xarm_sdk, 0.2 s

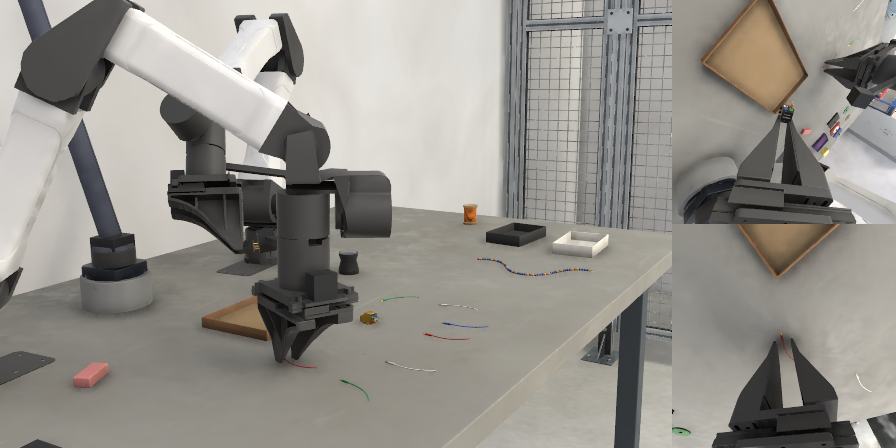R 346 -90 12, -1 -2 -100, 52 85 -3, 18. L 193 39 98, 33 -51 -79, 45 -65 61, 10. Camera 811 -825 340, -46 86 -20, 88 47 -2
right.set_servo_cartesian([345.5, -89.8, 12.2, -178.6, 0.0, 148.7])
right.set_gripper_position(205)
left.set_servo_cartesian([193.2, 39.0, 98.0, 142.4, 0.5, 33.9])
left.set_gripper_position(111)

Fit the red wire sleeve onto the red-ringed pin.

right.set_servo_cartesian([344.2, -90.6, 12.8, -178.2, -0.2, 148.7])
right.set_gripper_position(206)
left.set_gripper_position(0)
